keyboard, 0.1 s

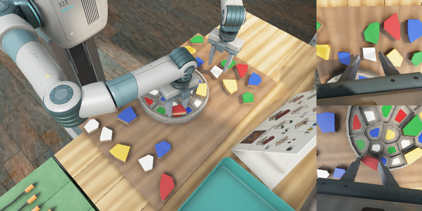R 70 789 485, 0 100 0, 86 0 51, 58. L 262 809 721, 0 100 1, 80 0 -60, 62. Base. Camera 879, 0 84 54, 100 0 0

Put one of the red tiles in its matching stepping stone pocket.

R> f6 x10 L> f7
